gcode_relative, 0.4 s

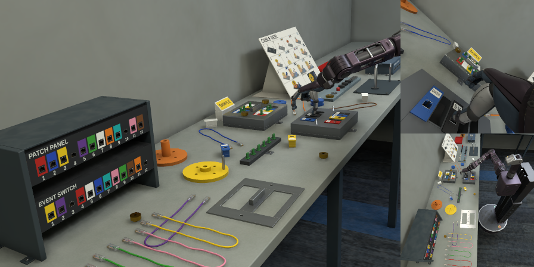R 460 -381 62, 18 -3 -98, 96 -20 18, 60, tips 12 3 104, 20 76 105, 6 76 105, -8 34 56, -18 33 50. Base. Camera 132 1207 529, 40 -86 -32, -91 -40 -8

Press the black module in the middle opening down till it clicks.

G91 G1 X-1.1 Y0.5 Z-12.0 A0.0 B0.0 C0.0 S60.3
